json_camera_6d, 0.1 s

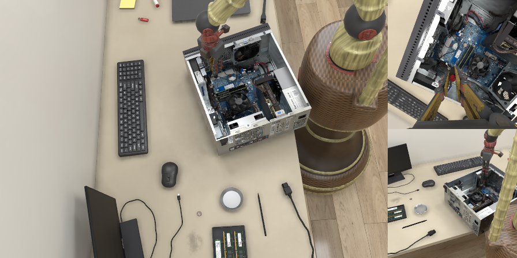R 82 -244 1586, 13 40 91, 75 56 -35, 14. Camera 1541, -12 -41 -90
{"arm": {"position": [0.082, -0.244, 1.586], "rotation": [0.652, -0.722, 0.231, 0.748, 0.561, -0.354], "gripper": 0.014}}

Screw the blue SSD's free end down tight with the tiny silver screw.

{"arm": {"position": [0.081, -0.243, 1.586], "rotation": [0.207, -0.903, 0.377, 0.970, 0.139, -0.199], "gripper": 0.000}}
